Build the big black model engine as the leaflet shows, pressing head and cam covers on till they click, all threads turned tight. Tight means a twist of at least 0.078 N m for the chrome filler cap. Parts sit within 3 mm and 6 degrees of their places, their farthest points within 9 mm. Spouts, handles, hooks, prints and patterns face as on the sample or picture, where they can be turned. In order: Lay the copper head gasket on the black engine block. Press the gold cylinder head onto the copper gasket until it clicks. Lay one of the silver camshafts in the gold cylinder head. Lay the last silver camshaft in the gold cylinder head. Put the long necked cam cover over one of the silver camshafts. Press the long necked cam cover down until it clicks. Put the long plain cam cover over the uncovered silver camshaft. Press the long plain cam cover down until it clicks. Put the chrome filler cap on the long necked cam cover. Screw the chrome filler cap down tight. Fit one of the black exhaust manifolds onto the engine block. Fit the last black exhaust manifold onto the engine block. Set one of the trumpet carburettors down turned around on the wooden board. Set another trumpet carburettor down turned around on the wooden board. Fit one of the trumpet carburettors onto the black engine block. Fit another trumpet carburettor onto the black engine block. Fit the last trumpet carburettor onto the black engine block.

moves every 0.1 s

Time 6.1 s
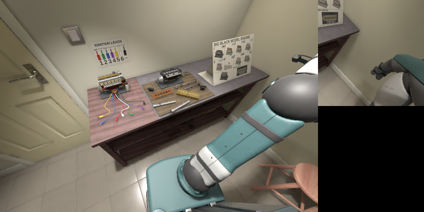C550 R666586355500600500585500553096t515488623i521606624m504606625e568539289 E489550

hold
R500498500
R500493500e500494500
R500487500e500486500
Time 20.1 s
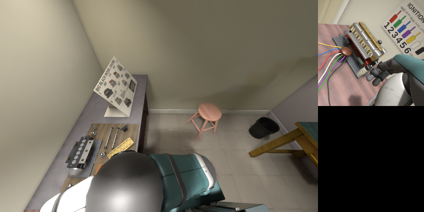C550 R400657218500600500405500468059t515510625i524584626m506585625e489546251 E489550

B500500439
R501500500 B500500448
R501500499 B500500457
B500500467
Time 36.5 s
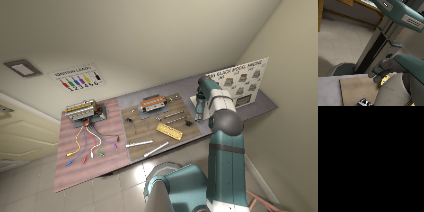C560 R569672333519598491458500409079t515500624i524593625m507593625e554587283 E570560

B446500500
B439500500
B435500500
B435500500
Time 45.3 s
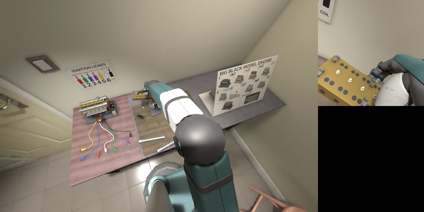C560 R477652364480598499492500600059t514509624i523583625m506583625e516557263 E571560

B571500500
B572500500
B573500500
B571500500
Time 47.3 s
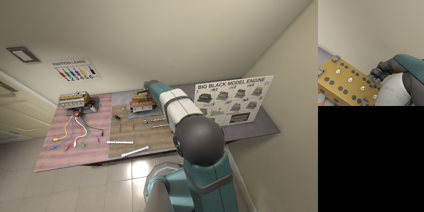C560 R476652364479598499492500600059t515509624i523583625m506583625e521557265 E571560

B500500540
B500500521
R502500500
R502500500
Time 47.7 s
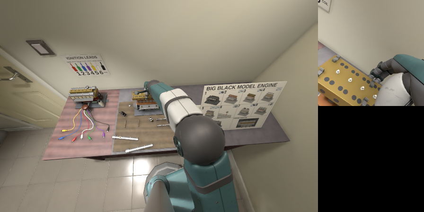C560 R477652364479598499492500600059t515509624i523583625m506583625e520557265 E571560

hold
hold
hold
hold
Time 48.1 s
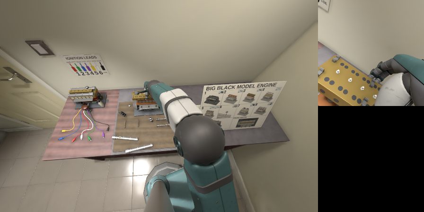C560 R477652364479598499492500600059t515509624i523583625m506583625e520557265 E571560

R503512500
R506524501500501500500
R507530502
R506525502500501500500
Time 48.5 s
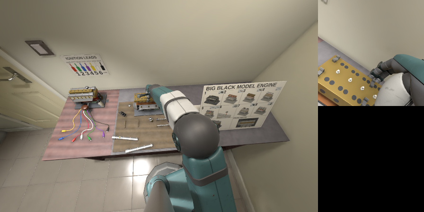C560 R479662364480598499493500600059t515509624i523583625m506583625e519560267 E571560

R504515500
R502505499
hold
R500499500
hold
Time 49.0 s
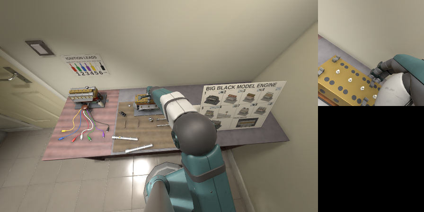C560 R479664365480598499493500600059t515509624i523583625m506583625e519562269 E571560

hold
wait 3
R499503499501500500500
R499507499501499500500
R500509499
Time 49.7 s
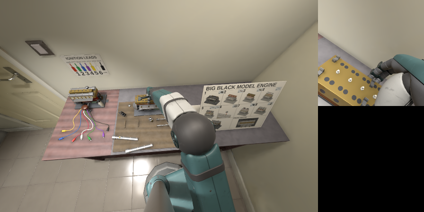C560 R479666364480598499492499600059t515509624i523583625m506583625e519563269 E571560

R500507500
R500506500
R500506499
R500506499
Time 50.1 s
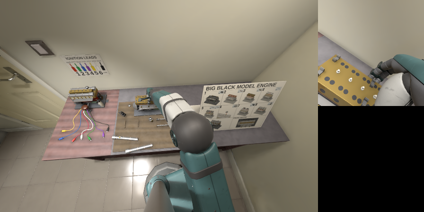C560 R479669365480598500492499600059t515509624i523583625m506583625e519564270 E571560

R500507499500500500500
hold
hold
hold
R500508499t502528496i500486499m499487498
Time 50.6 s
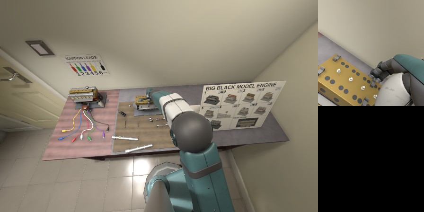C560 R479669365479598500492498600059t515509624i523583625m506583625e518565271 E571560

R500510499t503540491i499480497m499481496
R500512500t503541490i499479497
R500514500t503543489i498478496m500479495
R500516499i498478497
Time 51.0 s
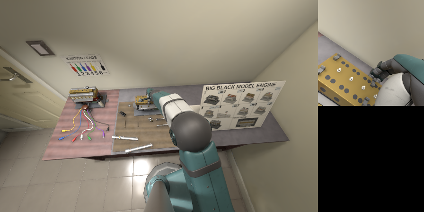C559 R479670366479598501493498600058t515510624i524582625m507583625e518566272 E571560

R500518499
hold
R500514499
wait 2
R500510499
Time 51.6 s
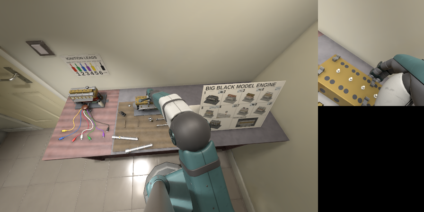C559 R479671365479598500492498600058t515509624i524582625m507582625e518566272 E571560

R500505499
R500501500
R500498499t502533494i499483498m499484497
R500498499t501511499i500494499m500494499
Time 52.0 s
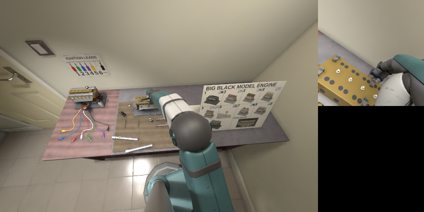C560 R479670364480598499492499600058t515510624i524583625m507583625e518565271 E571560

Rt500499500i500501500m500501500
Rt500497500i500503500m500503500
Rt500495500i500505500m500504500
Rt500493500i500508500m500508500
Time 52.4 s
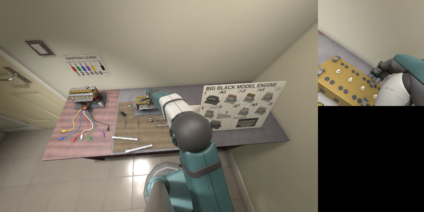C560 R479670364480598500492499600065t515506624i524586625m507586625e518565271 E571560

Rt500496500i500506500m500506500
Rt500499500i500501500m500502500
R500499500t500502500
R501495500m500498500
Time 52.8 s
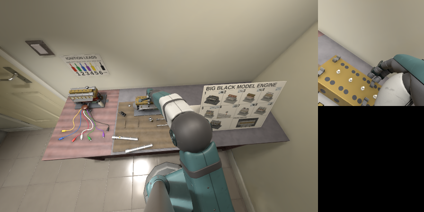C560 R479670364480598500492499600073t515503624i524590625m507591625e518565271 E571560

R503490500
R504485500
R504483499500501500500
R504483499
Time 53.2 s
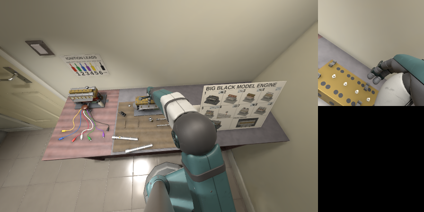C560 R480665364480598500493499600071t515504624i524590625m507590625e520562269 E571560

R503485500
R502490500
hold
hold
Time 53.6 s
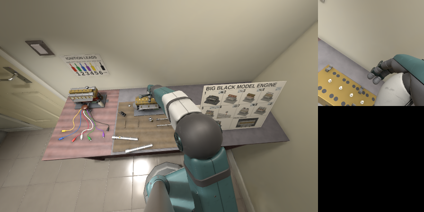C560 R481660364480598500493499600071t515504624i524590625m507590625e520559267 E571560

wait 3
Rt500499500i499502500m499494499
Rt500494501i496508501m498478491
Rt500488500i493512500m499459469
Rt500486498i493513498m500462455
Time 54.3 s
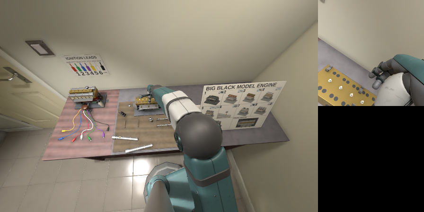C560 R481660364480598500493499600069t515498625i521598626m504566615e520559267 E571560

Ri495508498m502477460
hold
Rm500499492
Rt500499500
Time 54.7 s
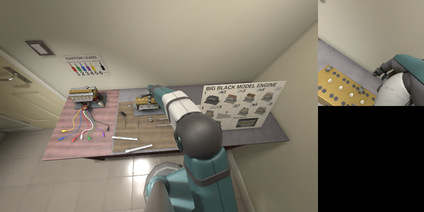C560 R481660364480598500493499600071t515488623i516606624m506544575e520559267 E571560

Rm500500499
hold
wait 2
R508498491t500518502i499483502
R518497480500500499500
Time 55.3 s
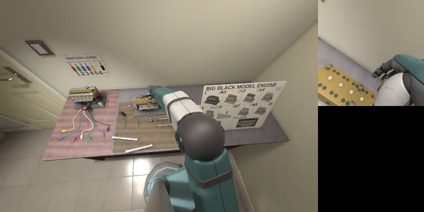C560 R483660362480598500494499600060t515496624i515597626m506544575e521558266 E571560

R528498468500500498500i500485501
R533502460500500497500t500511500i500490500
R534510456499500497500t500512500i500490500
R533519456499500496500t500513500i500489500
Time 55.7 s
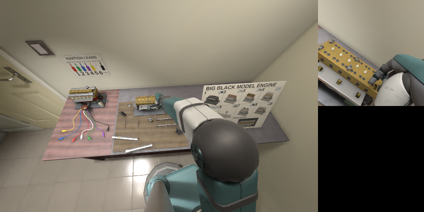C560 R497662346484599500494499600036t515512625i515582626m506544575e526549259 E571560

R531528458t500511500i500489500
R528535461499500497500t500509500i500488500
R524540465499500497500t500509500i500488500
R520541469499500497500t500509500i500493500
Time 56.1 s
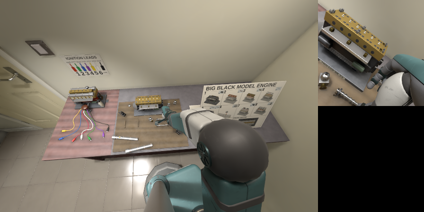C560 R507677330488599500493499600017t515523625i515568626m506543574e529548259 E571560

R516534476t500504500i500496500
R511524483i500497499
R506513491500500499500t500502500i500499500
hold
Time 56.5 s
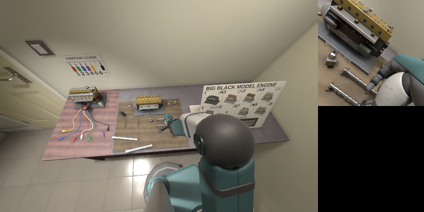C560 R511686324489599500493500600012t515527625i515565626m506543574e529552263 E571560

hold
hold
hold
B505500500
B511500500
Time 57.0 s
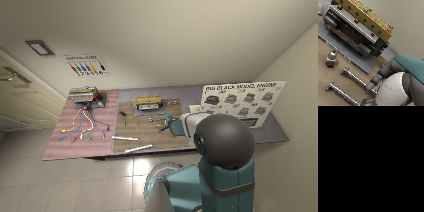C560 R512686324490599500493500600011t515528625i515566626m506543574e530552264 E571560

B511500500
hold
hold
hold
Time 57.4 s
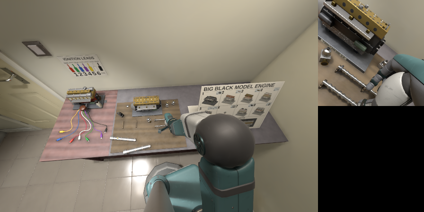C560 R511686324489599499493500600011t515528625i515566626m506543574e529552263 E570560

hold
hold
hold
hold
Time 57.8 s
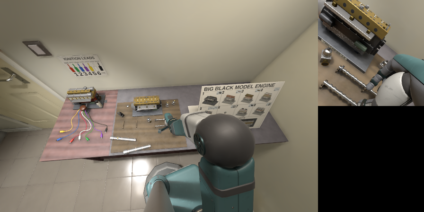C560 R511686324489599499493500600011t515528625i515566626m506543574e529552263 E570560

R499510500
R498521500500499500500
R497525500
R497523500
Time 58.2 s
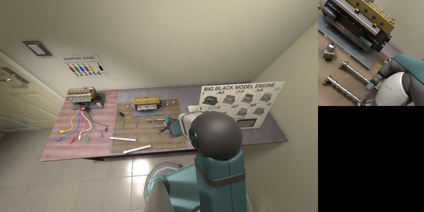C560 R511693324490599499493500600011t515528625i515566626m506543574e528557268 E571560

R498518499
R499513499
R499506500
hold
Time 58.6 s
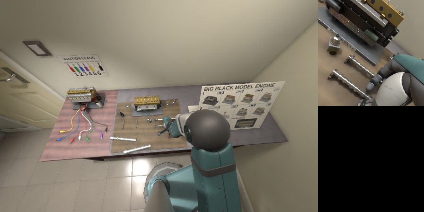C560 R510699324489599499492500600011t515528625i515566626m506543574e527562271 E571560

R500500500
Rt500506500i500493500
hold
Rt500506499i500493499
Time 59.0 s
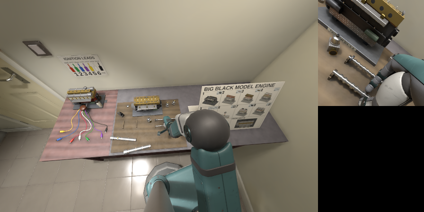C560 R510699324489599499492500600004t515533625i515560626m506543574e527562271 E571560

Rt500506499i501492499
Rt500505500
Rt500500499i500499500
Rt500502499i500498499m500500498
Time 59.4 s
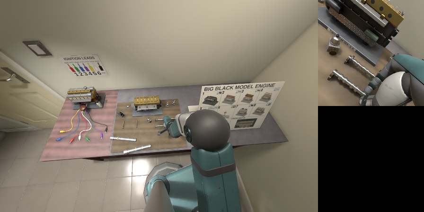C560 R510698324489599499493500600001t515535625i516557626m506543574e527562271 E571560

R500500499m500500497
Rt501505499i501496499
Rt500504499m500500498
hold
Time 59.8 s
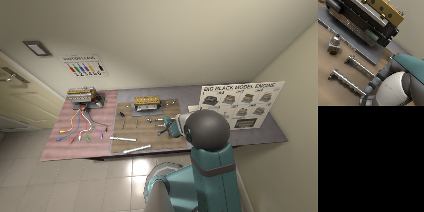C560 R510699324489599499492500600000t515536624i516557626m506544571e527562271 E571560

R500499500
R500496500
R500490500
R500481501
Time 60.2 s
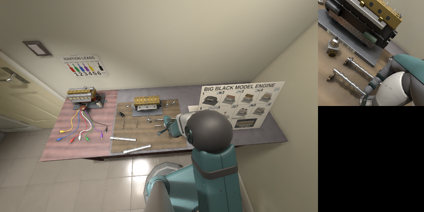C560 R510696324489599499493500600000t515535624i516557626m506544571e527561270 E571560

R499472503
R498459509
R496449515
R494443522
